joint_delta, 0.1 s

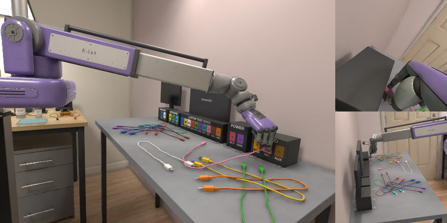R joints 18 80 238 -32 -58 80, 787 -320 55, 18 6 -98, 13 -99 -3, 0, tips 17 38 122, 17 60 122, 7 33 70, -8 29 64, -17 31 56. Torso joints 682. Base. Camera 262 -756 248, 35 93 -14, 94 -34 5

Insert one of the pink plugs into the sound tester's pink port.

R499500503500499502501t500500500i500500500m500500500r500500501l501500500 B500500500
